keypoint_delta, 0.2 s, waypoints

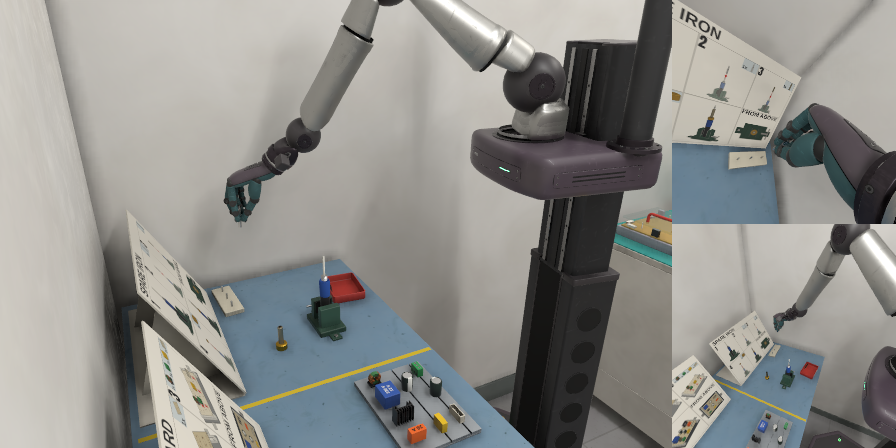R -230 413 1062, -20 98 1, -98 -20 3, 0, tips 15 40 125, 22 52 126, 4 53 126, -13 47 122, -28 49 109. Base. Camera 660, -1 38 92, 100 3 0

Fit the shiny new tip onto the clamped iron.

R561490473504501500503502499t500504498i500498499m500499499r500500500l500500500 B500500500
